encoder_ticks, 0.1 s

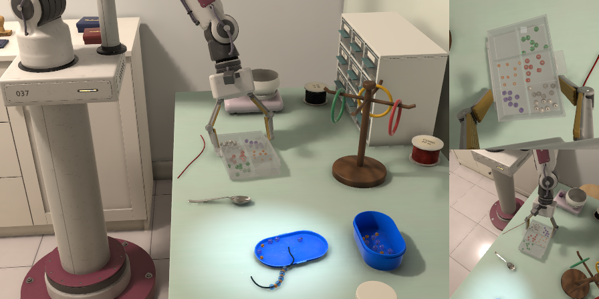R joints -63 49 98 -46 21 97, 365 526 25, 37 16 -91, 16 -98 -11, 125. Camera 1561 403 680, -87 5 -49, 7 100 -2
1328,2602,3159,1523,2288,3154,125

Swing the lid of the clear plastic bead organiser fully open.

1309,2606,3172,1386,2303,3300,108
